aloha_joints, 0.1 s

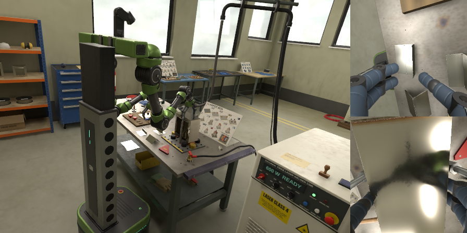R joints -7 17 110 -12 -89 -164, 593 -178 986, 0 1 -100, -98 22 0, 96, tips 0 -56 145, 12 57 147, -12 57 147. L joints -9 0 116 7 -94 164, 445 161 891, -26 13 -96, 85 -43 -29, 30, tips 0 24 146, 12 -23 147, -12 -23 147. Torso joints 639. Base. Camera -761 -1147 1617, 72 59 -36, 66 -74 10
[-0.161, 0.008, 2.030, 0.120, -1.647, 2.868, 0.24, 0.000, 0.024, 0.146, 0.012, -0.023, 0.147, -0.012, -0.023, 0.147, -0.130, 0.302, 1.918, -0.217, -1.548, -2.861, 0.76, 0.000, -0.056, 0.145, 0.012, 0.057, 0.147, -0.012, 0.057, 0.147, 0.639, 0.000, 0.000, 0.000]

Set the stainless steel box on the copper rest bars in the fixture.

[-0.161, 0.006, 2.032, 0.120, -1.646, 2.867, 0.24, 0.000, 0.024, 0.146, 0.012, -0.023, 0.147, -0.012, -0.023, 0.146, -0.127, 0.292, 1.918, -0.216, -1.534, -2.860, 0.64, 0.000, -0.017, 0.140, 0.012, 0.026, 0.146, -0.012, 0.024, 0.145, 0.639, 0.000, 0.000, 0.000]
